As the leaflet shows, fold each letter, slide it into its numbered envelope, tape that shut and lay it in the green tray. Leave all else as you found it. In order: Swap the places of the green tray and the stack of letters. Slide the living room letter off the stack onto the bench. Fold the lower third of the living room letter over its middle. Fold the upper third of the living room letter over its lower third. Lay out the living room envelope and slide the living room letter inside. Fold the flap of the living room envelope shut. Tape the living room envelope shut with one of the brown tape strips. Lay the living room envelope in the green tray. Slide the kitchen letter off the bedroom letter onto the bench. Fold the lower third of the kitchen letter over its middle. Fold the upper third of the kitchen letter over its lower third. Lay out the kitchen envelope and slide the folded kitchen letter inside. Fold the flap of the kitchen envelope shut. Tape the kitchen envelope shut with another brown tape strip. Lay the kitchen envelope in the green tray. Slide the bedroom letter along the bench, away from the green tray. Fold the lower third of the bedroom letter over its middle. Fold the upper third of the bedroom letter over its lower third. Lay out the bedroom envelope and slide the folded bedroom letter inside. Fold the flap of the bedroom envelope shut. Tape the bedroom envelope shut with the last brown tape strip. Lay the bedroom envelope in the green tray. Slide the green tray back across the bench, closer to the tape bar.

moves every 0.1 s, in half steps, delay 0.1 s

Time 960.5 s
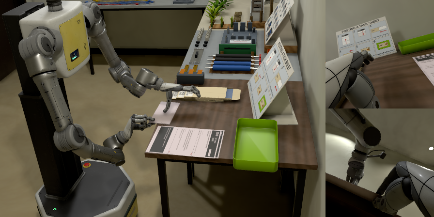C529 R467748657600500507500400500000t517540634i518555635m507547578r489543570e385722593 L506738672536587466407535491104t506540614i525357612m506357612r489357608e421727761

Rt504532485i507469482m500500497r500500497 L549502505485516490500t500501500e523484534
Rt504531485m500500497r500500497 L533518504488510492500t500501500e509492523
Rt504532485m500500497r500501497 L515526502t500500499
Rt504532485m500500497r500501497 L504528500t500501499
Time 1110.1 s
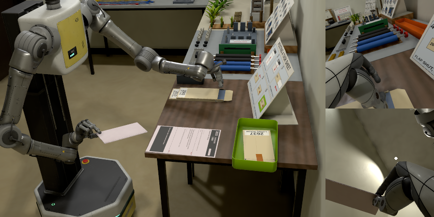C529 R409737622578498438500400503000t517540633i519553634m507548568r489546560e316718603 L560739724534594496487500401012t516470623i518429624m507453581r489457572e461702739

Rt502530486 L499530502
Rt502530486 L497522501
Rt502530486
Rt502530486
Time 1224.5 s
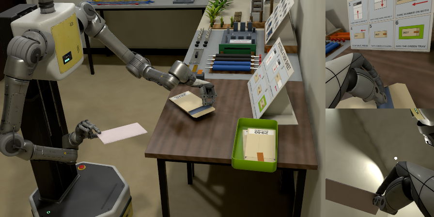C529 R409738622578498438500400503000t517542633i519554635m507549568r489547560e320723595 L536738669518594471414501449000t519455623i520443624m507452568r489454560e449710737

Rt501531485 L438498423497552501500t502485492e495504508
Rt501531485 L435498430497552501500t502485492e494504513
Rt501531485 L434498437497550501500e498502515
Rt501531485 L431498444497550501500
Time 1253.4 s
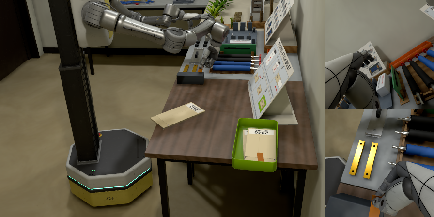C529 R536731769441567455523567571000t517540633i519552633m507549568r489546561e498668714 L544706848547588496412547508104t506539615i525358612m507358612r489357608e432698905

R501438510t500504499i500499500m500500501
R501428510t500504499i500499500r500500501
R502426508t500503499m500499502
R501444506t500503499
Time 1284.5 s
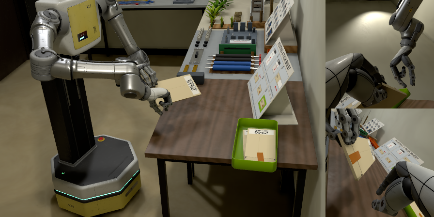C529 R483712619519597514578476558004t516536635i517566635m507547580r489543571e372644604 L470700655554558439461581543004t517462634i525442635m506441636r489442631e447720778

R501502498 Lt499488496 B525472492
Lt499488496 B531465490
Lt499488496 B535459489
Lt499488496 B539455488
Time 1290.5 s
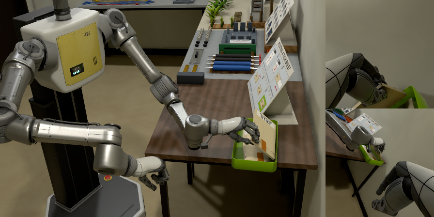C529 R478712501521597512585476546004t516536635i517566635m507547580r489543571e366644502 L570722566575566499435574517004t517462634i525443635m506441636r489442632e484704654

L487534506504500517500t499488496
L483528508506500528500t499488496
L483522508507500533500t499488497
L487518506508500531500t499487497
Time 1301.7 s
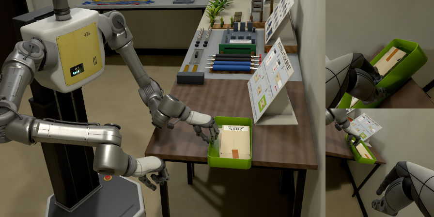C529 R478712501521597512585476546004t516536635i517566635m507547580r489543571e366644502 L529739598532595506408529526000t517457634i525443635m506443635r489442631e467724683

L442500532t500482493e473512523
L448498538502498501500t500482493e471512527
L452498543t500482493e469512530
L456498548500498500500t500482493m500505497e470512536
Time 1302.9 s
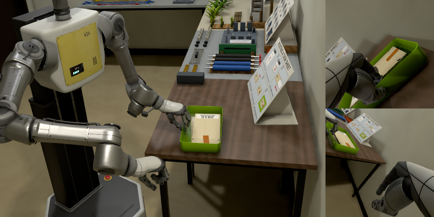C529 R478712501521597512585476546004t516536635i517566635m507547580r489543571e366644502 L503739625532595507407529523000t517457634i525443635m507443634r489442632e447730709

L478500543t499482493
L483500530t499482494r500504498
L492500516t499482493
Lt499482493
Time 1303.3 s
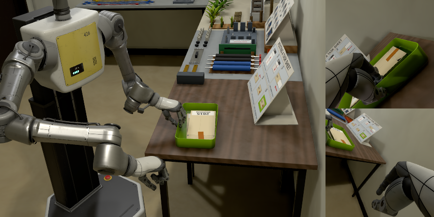C529 R478712501521597512585476546004t516536635i517566635m507547580r489543571e366644502 L498739634531595507407529523000t517458634i525443636m507443634r489443631e442729717

Lt499482493r500503499
Lt499482493
Lt499482493
Lt499484494i498510496m499504498
Rt499496500i499504500 Lt499493497i499504498m500502499r500501499
Rt499493500i500507500 Lt500501500i499500500m501500500r500499500
Rt498490500i499510500 Li500499500m500499500
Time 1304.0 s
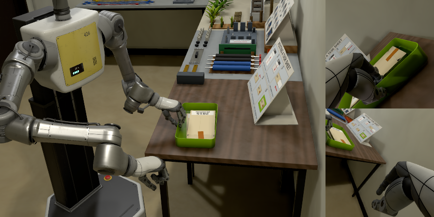C529 R478712501521597512585476546005t516535635i517566635m507547580r489543571e366644502 L498740634531595507407529523000t517458634i525443636m506443635r489442631e442729717

Rt498489499i500511500 Li500499500m500499500r500499500
Rt498489499i500512500 Lt500500499i500499500m500499500r500499500
Rt498489500i500512500 Lt500501500i500498500m500498500r500498500
Rt499491500i500509500 Lt499505500i500494500m500494500r500494500
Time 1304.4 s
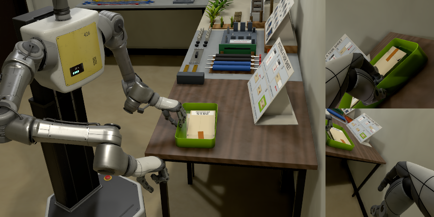C529 R478712501521597512585476546025t514522634i516579635m507547580r489543571e366644502 L498740634531595507407529523002t517460634i525441636m507441635r489441631e442729717

Lt499509500i500490499m500491500r500491500
Lt498511500i500488500m500489501r500491500
Ri500501500 Lt498511500i500488500m500488501r500490500
Lt498511500i500489500m499488500r500489500
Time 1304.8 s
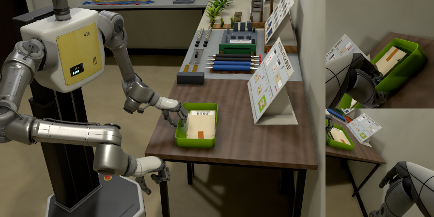C529 R478712501521597512585476546038t513514634i516588635m507547580r489543571e366644502 L498739634532595507407529523020t516468634i525432635m507432635r488432631e442729717

Lt498511500i500489500m500489500r500488500
Lt498511500i500489500m500489500r500487500
Lt498509500i500490500m500491500r500489500
Li500494500
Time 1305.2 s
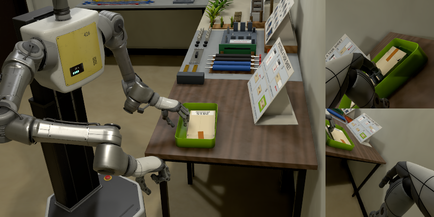C529 R478712501521597512585476546038t512513634i516588635m507547580r489543571e366644502 L498739634532595507407529523048t513481634i525417636m507417635r488418632e442729717

hold
Lm500499500
hold
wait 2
L500484504
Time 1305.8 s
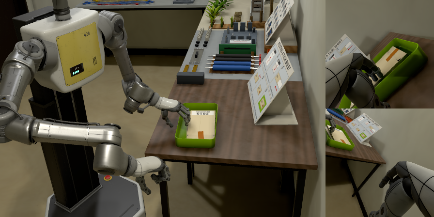C529 R478712501521597512585476546038t512513634i516588635m507547580r489543571e366644502 L498739634532595507407529523059t512487634i525411636m507412635r488411631e442729717

L498462503e517500485
L498446499502500497500
L497440493505500492500
L495438485510502485500e508508450
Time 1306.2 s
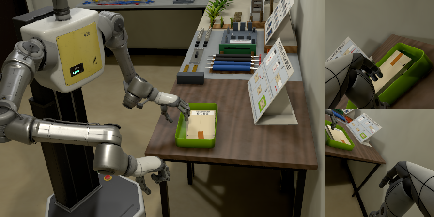C529 R478712501521597512585476546038t512513634i516588635m507547580r489543571e366644502 L498731634533594508408531523059t512487634i525411636m507412635r488411631e444729715

L491440480513504480500e485510441
L492456486511502483500e480510454
Le488504478
L500496500
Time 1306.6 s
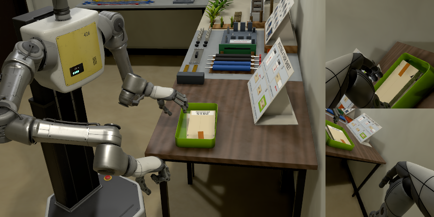C529 R478712501521597512585476546038t512513634i516589635m507547580r489543571e366644502 L497721631544589514412539527059t512487634i525411635m507412635r488411631e443731705

L501500503
hold
hold
L499500502
L500500500
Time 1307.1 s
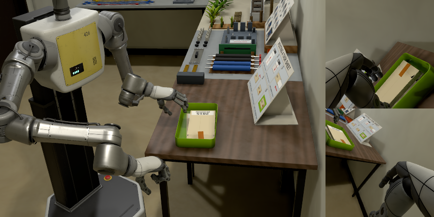C529 R478712501521597512585476546038t512513634i516589635m507547580r489543571e366644502 L497721631544589514412539527059t512487634i525411635m507412635r488411631e442731704

hold
hold
hold
B495500500
B483499500
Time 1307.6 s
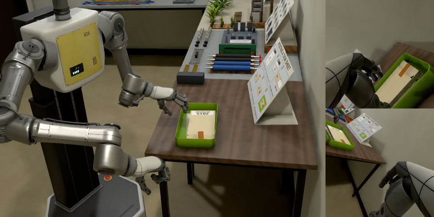C529 R478712501521597512585476546038t512513634i516589635m507547580r489543571e366644502 L498721630544589514412539527059t512487634i525411635m507412635r488411631e442731704

B467498499
B454498499
B445498499
B440497499
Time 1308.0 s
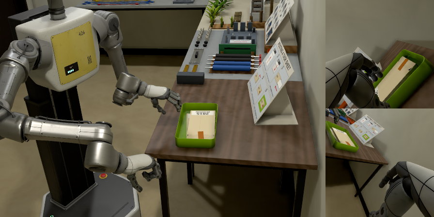C529 R470713505521597512585476546038t512513634i516589635m507547580r489543571e355644509 L490721635544589514412539527059t512487634i525411635m507412635r488411631e432731711

B442497499
B449498499
B459498499
B473499499
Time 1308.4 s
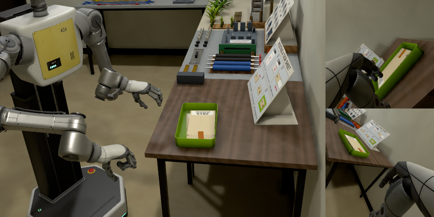C529 R447712521521597512585476546038t512513634i516589635m507547580r489543571e336644522 L467721650544589514412540528059t512487634i525411635m507412635r488411631e413731724

B489500500
hold
hold
hold
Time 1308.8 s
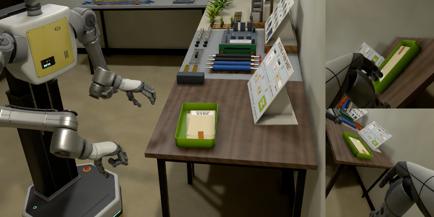C529 R442712524521597512586476546038t512513634i516589635m507547580r489543571e331645527 L462721654544589514412539528059t512487634i525411636m507412635r488411631e407731728

hold
hold
hold
hold
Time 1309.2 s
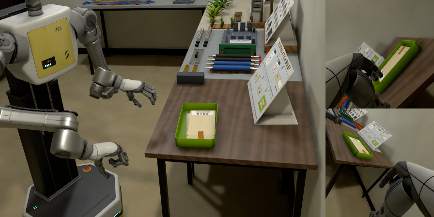C529 R442712524521597512586476546038t512513634i516589635m507547580r489543571e330644526 L462721654544589514412539528059t512487634i525411635m507412635r488411631e407731728

hold
hold
R498496503
hold
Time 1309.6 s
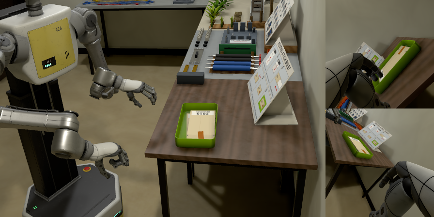C529 R442712524521597512586476546038t512513634i516589635m507547580r489543571e331644526 L463721654544589514412539528059t512487634i525411635m507412635r488411631e407731728

hold
hold
hold
hold
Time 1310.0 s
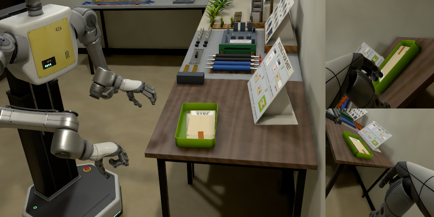C529 R442712524521597512586476546038t512513634i516589635m507547580r489543571e330644526 L462721654544589514412539528059t512487634i525411636m507412635r488411631e407731728

hold
hold
hold
hold
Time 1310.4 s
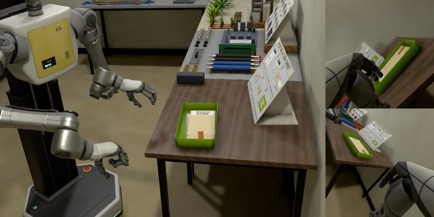C529 R442712524521597512586476546038t512513634i516589635m507547580r489543571e330644526 L462721654544589514412539528059t512487634i525411635m507412635r488411631e407731728

done
